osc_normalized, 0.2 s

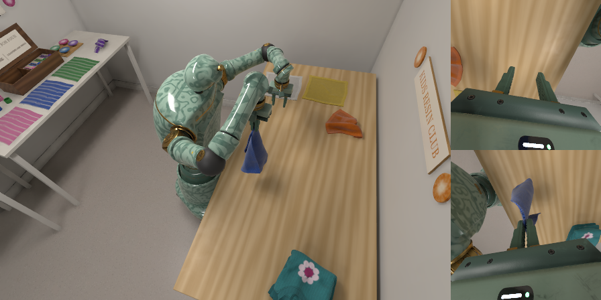R 409 -126 1172, 0 0 -100, 99 -12 0, 6. L 449 214 1001, 0 0 -100, -100 3 0, 46. Base. Camera 570 -756 1894, -26 55 -80, 94 33 -8

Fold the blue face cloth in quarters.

[0.000, 0.000, 0.000, 0.000, 0.000, 0.000, 0.87, 0.000, 0.000, 0.000, 0.000, 0.000, 0.000, 0.17, -0.006, 0.233, -0.012]
